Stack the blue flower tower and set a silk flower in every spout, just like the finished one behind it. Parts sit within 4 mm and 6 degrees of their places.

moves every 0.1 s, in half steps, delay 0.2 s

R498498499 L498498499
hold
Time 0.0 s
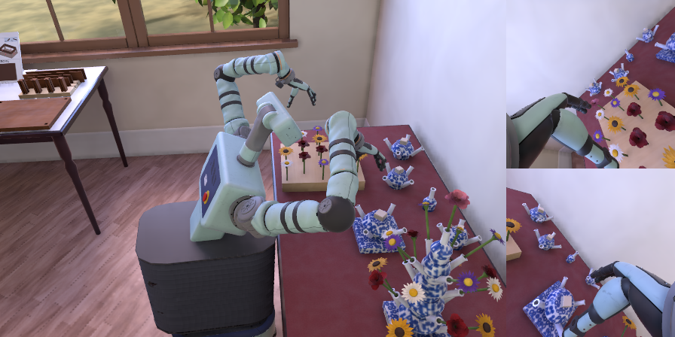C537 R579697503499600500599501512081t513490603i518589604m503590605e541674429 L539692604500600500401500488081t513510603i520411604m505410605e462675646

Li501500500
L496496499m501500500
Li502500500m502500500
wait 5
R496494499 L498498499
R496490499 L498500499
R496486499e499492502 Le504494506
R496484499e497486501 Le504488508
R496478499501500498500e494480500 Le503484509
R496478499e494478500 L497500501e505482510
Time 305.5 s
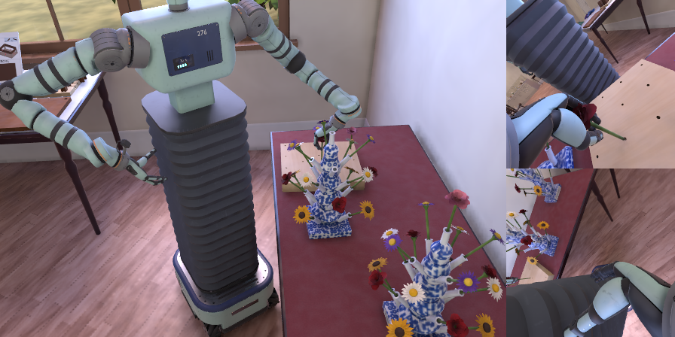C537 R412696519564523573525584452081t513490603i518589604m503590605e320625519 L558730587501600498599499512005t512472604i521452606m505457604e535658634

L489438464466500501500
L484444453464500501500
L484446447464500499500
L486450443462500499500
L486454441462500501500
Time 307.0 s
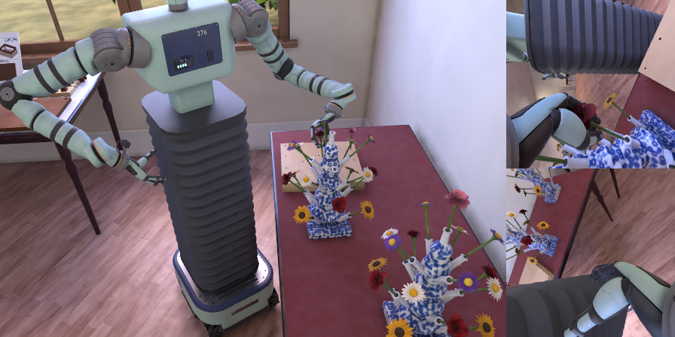C537 R412696519564523573525584452081t513490603i518589604m503590605e320625519 L552707554503577436599505510005t513472604i521452606m505457604e524666632

L502506494500502502500
L502510488
L501516484500502502500e499512478
L501524478
L501528474
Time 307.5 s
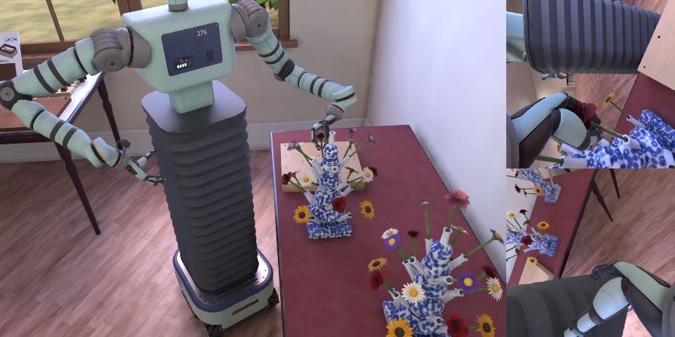C537 R412696519564523573525584452081t513490603i518589604m503590605e320625519 L552710552501576436599506509004t513472603i521453606m505457604e524667629

L499526476
L501522480t500497500i498505498
L501516484
L500510490
L500504494
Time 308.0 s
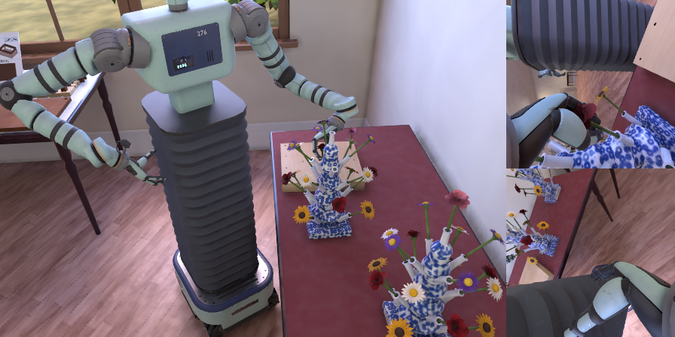C537 R412696519564523573525584452081t513490603i518589604m503590605e320625519 L552717546501576436599506509005t513473604i520454605m505457604e524670622

hold
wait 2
Lt500497500i500501500
Lt500499500i501500500
Lt500501500i500499500m500499500
Lt500501500i500499500m500498500
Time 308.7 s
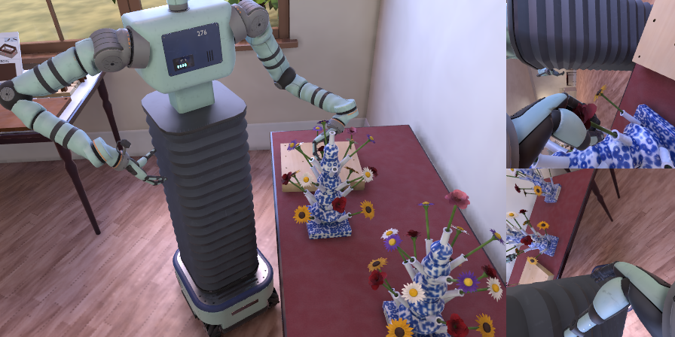C537 R412696519564523573525584452081t513490603i518589604m503590605e320625519 L552718545501577436599506509006t513474604i520453605m505457604e524670621

Lt500502500i499498500m500497500
Lt500503500i500498500m500496500
Lt501509500i500490500m500486501
Lt501516500i500486500m500481501
Lt500518500i500480500m500478501
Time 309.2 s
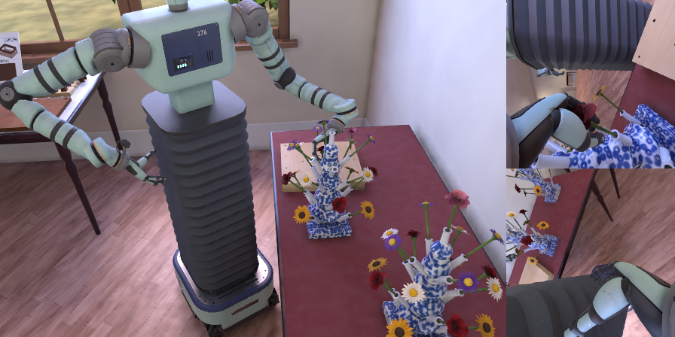C537 R412696519564523573525584452081t513490603i518589604m503590605e320625519 L552718545501577436599506509015t512478605i520449605m505452604e524670621

Lt500518500i500480500m500481500
Li500485500m500485500
Lt500505500
Lm500495500
hold
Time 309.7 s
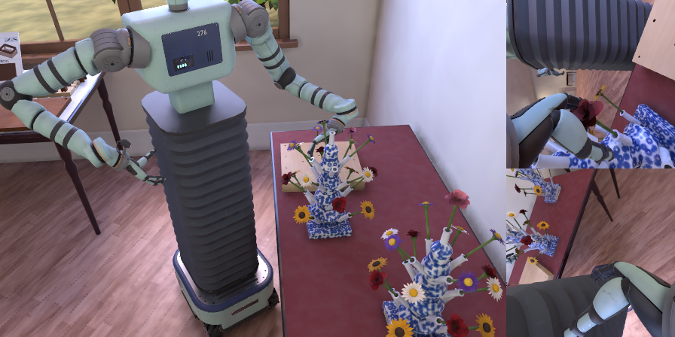C537 R412696519564523573525584452081t513490603i518589604m503590605e320625519 L552718545501577436599506509063t513500605i520424605m505425605e524670621

hold
hold
L500488508
L501476518
L499468526
L499460532
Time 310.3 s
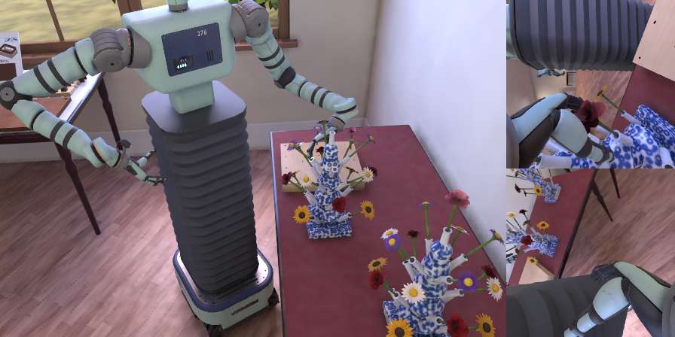C537 R412696519564523573525584452081t513490603i518589604m503590605e320625519 L552716547501577436599506509063t513499605i520423605m505423605e524670623

L501454536
L500452540
L502452554508500502500
L507454572516500501500e510456560
L509468586522500501500e508452560
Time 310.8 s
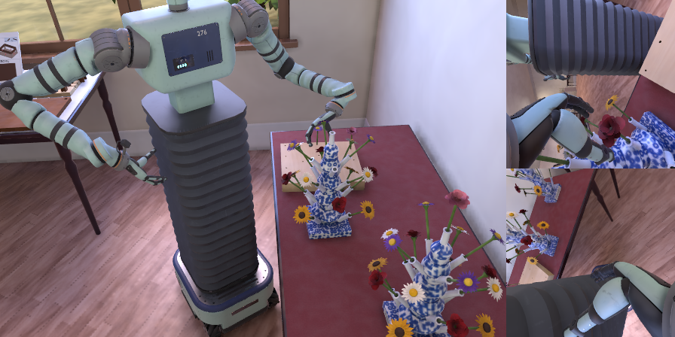C537 R412696519564523573525584452081t513490603i518589604m503590605e320625519 L552704559502578438599506510063t513499605i520423605m505423605e525663636

L512484596524500501500
L514496600526500501500
L516504597526500501500
L518510597526500501500
L518514597526500501500
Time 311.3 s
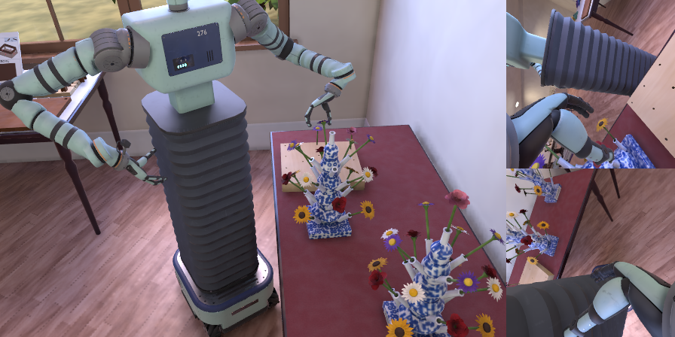C537 R412696519564523573525584452081t513490603i518589604m503590605e320625519 L554700585501590457599504511063t513499605i520423605m505423605e526649652

L516516595528502499500
L516518593528500499500e497474520
L516524595528500501500e497482514
L516530593528500501500
L515538587526500499500
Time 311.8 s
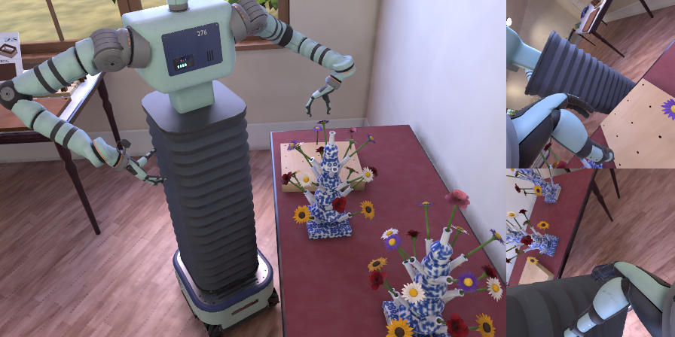C537 R412696519564523573525584452081t513490603i518589604m503590605e320625519 L558706613500598480599502512063t513499605i520423605m505423605e525640659

L515546577526500499500
L510550550520500499500
L505546518514500499500
L500528502
L500510498
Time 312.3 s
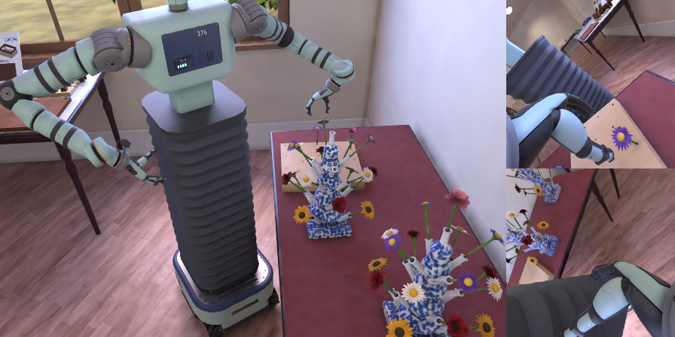C537 R412696519564523573525584452081t513490603i518589604m503590605e320625519 L560719631499600498599501512063t513499605i520423605m505423605e526643656

hold
hold
L500498498
hold
L500502498t500498500i500503500m500503500
L500520496t500496500i500505500m500505500
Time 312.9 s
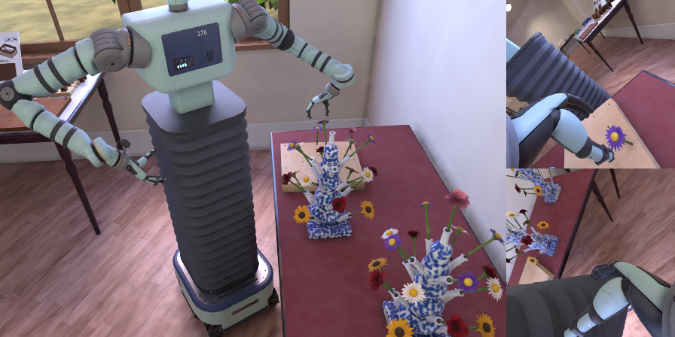C537 R412696519564523573525584452081t513490603i518589604m503590605e320625519 L560721631500600500599500512063t513499605i520423605m505423605e526644656

L500538494i500505500
L500546496t500496500i500504500m500505500
L500546496502500498500t500496500m500503500
L500538498
L500526498t500497500i500503500m500502500
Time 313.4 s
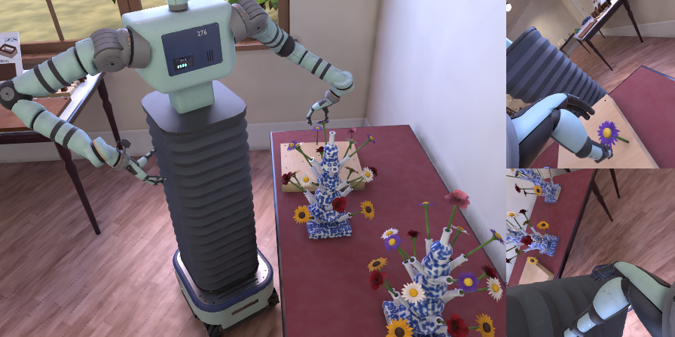C537 R412696519564523573525584452081t513490603i518589604m503590605e320625519 L560731630500600500599500512053t513494605i520429605m505429605e526651650

L500514498t500499500i500501500m500501500
L500506498t500498500i500502500m500501500
L500502500t500499500i500499500m500499500
Le496506496
hold
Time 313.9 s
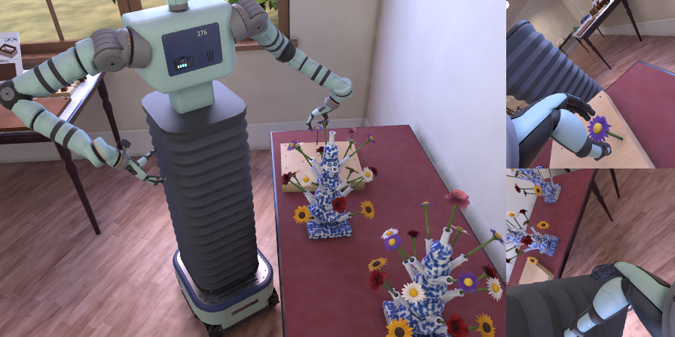C537 R412696519564523573525584452081t513490603i518589604m503590605e320625519 L560736630500600500599500512048t513491605i520431605m505430605e526654647

hold
Lt500498500i500503500m500503500
Lt500496500i500505500m500505500
Lt500496500m500505500
Lt500496500i500505500m500505500
Lt500496500i500505500m500505500
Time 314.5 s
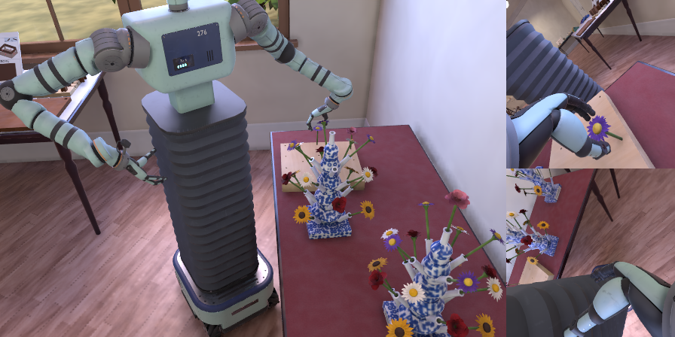C537 R412696519564523573525584452081t513490603i518589604m503590605e320625519 L560736630500600500599500512044t513489605i520433605m505433605e525654647

Lt500496500i500505500m500505500
Lt500501500i500499500m500505500
Lt500495499i500501500m500502499
Lt500489498i500504499m500503498
Lt501486498i500506499m500504498
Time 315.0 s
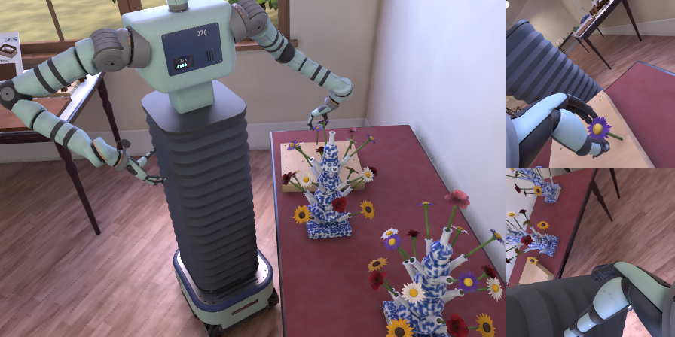C537 R412696519564523573525584452081t513490603i518589604m503590605e320625519 L560735630500600500599500512039t513488605i520436605m505438606e525654647

L500496498t500490499i500504499m500504499
L500488498t501490499i499505499m500505499
L500480498i499506499
L500474498m500506499
L500470498t501489498
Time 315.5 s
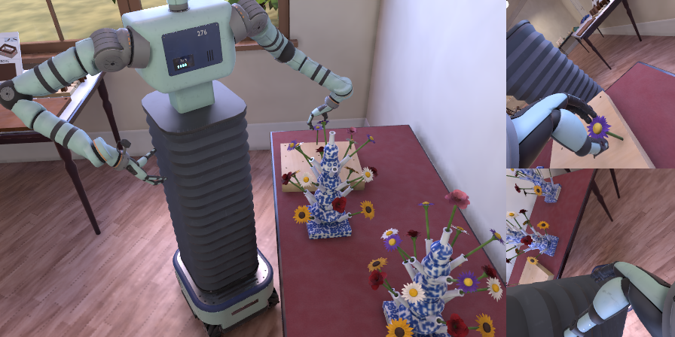C537 R412696519564523573525584452081t513490603i518589604m503590605e320625519 L560734630501600500599499512036t513486605i520437605m505438605e525653648

L500466498
L500464500t501488498
L500452500t501487498i499507499m500506498
L502438498t501486498m500507498
L500432498
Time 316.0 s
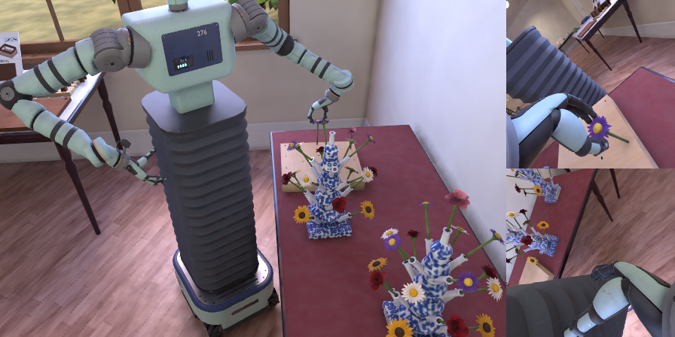C537 R412696519564523573525584452081t513490603i518589604m503590605e320625519 L560724630501600500599499512036t513486604i520437605m505438605e525646654

L500430496
L503426482502494500500e509454522
L505426464504488498500
L504432436506482496500
L505440412508476494500
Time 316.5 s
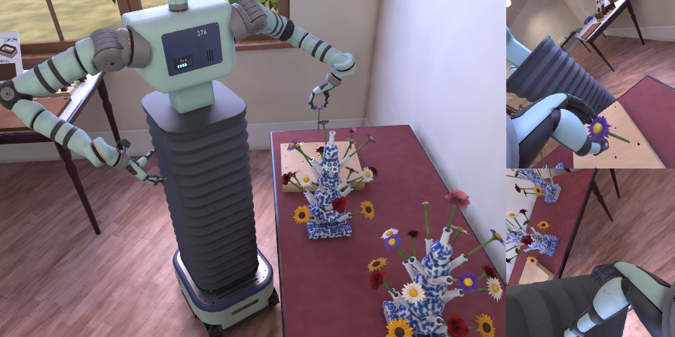C537 R412695519564523573525584452081t513490603i518589604m503590605e320625519 L561705627502600502599497517036t513486605i520437605m505438605e527633661

L506444402510472492500
L508446398510472492500
L506446396508472492500
L506446396508472492500e551484462
L506446398508474492500
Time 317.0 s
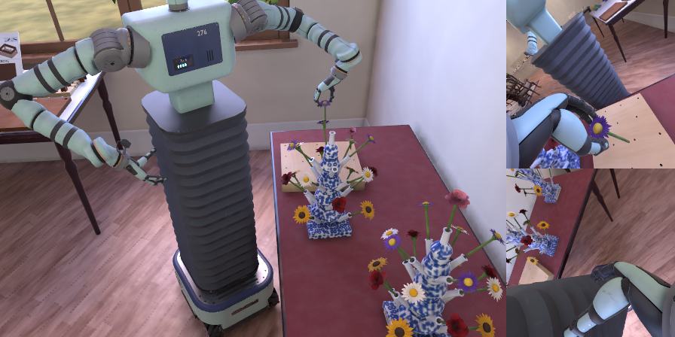C537 R412696519564523573525584452081t513490603i518589604m503590605e320625519 L563690601509599513591487539036t513486605i520437605m505438605e539625656

L506446398508474492500
L504446396508472490500
L504446396508472490500
L504446396508472492500e553470428
L504446396508472492500e549476420
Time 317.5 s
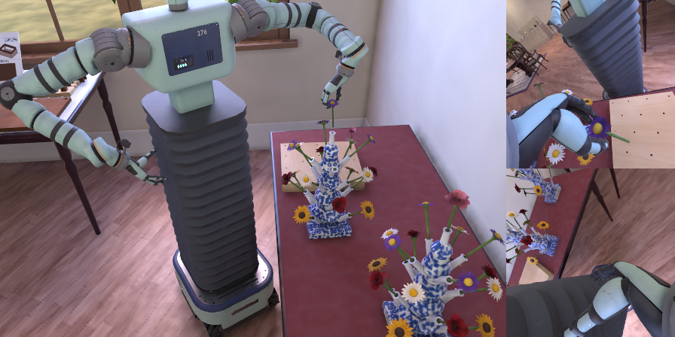C537 R412696519564523573525584452081t513490603i518589604m503590605e320625519 L565676574512596525577475558036t513486605i520437605m505438605e556617641

L504446396508472490500e543486416
L502448396508472490500
L500450394508474490500
L500450394508474490500
L498450394506472490500
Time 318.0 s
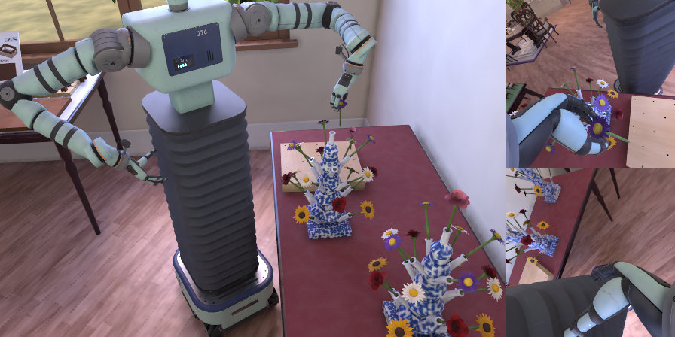C537 R412696519564523573525584452081t513490603i518589604m503590605e320625519 L566662547513592538558462572036t513486605i520437605m505438605e568614617

L496454392506472490500
L494458392508472490500
L492460390508474490500
L490466390508474490500
L488472390508474488500e473488381
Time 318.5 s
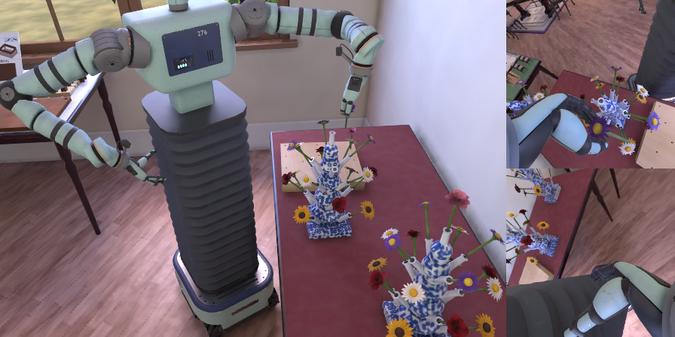C537 R412696519564523573525584452081t513490603i518589604m503590605e320625519 L566652521509587548537452580036t513486605i520437605m505438605e571613593

L484482389508474488500e461488381
L480494389508474488500e447490380
L476510393508474488500
L472528401508474488500
L469554417508474488500
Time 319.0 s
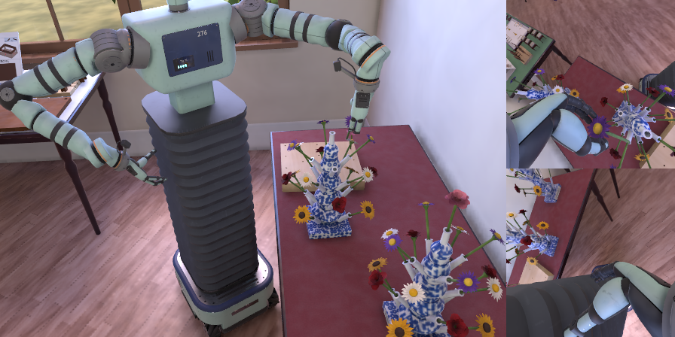C537 R412696518564523573525584452081t513490603i518589604m503590605e320625519 L562649488503580559510441580036t513486605i520437605m505438605e559609552

L470570439506474488500
L479564475504482490500
L490546506502490494500
L499526516
L502510512
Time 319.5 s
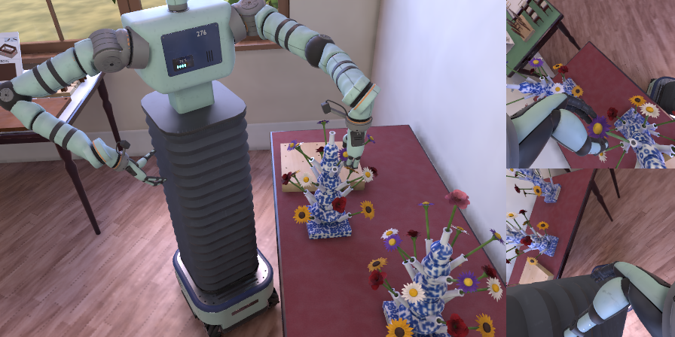C537 R411696518564522573525584452081t513490603i518589604m503590605e320625519 L555665475496576565490435575036t513486605i520437605m505438605e545614537

hold
hold
hold
hold
hold
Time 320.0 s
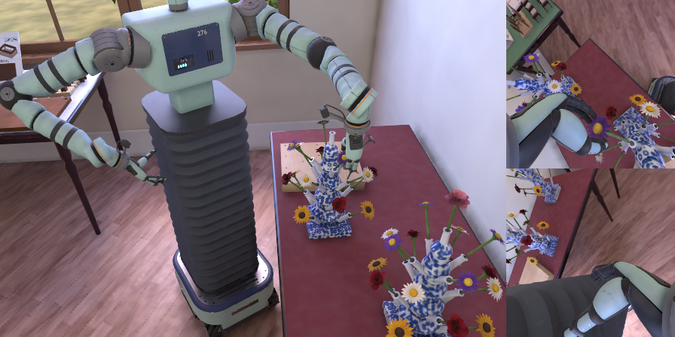C537 R412696519564523573525584452081t513490603i518589604m503590605e320625520 L556666476496576564489436576036t513486605i520437605m505438605e546615538

L500496506
hold
hold
hold
hold
